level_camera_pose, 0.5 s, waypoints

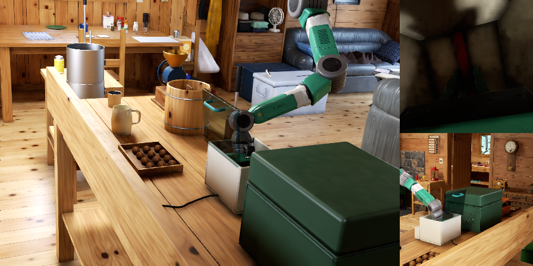R 207 717 1456, 14 95 -29, -90 0 -43, 29. Base. Camera 751, 3 34 94, 100 -8 0
R552679614514595471410500457029 B500500500

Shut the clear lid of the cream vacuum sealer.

R552675614514595471410500457036
